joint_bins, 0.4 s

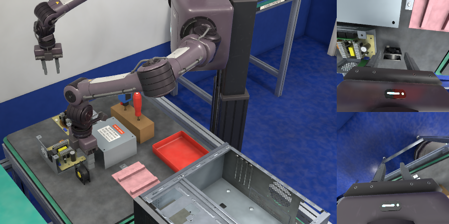R joints 98 17 -124 53 -69 25 34, 630 -204 118, -1 -1 -100, -100 -7 1, 41. L joints 105 55 -127 94 -65 7 -22, 489 336 85, 0 0 -100, -51 86 0, 66. Torso joints 750. Base. Camera 389 1519 1183, -12 -78 -61, -99 14 2

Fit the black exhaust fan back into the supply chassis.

127 128 128 128 128 128 128 94 107 127 140 119 132 120 123 153 129 128 128 128
